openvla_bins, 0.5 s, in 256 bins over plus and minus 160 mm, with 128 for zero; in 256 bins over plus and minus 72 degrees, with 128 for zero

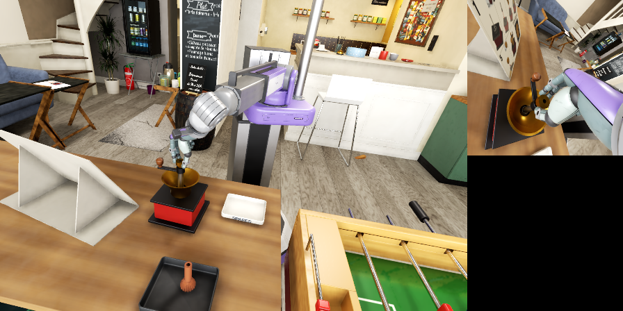R -163 18 768, -9 87 49, -68 -42 61, 25, tips 16 27 122, 24 67 123, 6 68 123, -8 28 65, -17 31 56. Base. Camera 612, 10 -87 -48

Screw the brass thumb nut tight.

128 128 128 137 43 80 92 128 124 128 128 132 128 128 132 128 128 129 132 127 128 129 128 128 128
